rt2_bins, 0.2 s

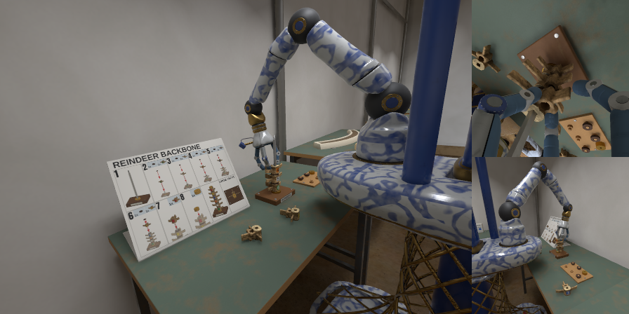R 420 128 894, -27 -5 -96, 55 -83 -11, 38, tips 0 -21 147, 34 20 147, -17 12 148. Base. Camera -177 741 1168, 78 -57 -26, -61 -79 -8

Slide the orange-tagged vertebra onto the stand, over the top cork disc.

0 134 127 139 128 128 128 183 128 127 128 130 129 128 127 129 128 128 128 128
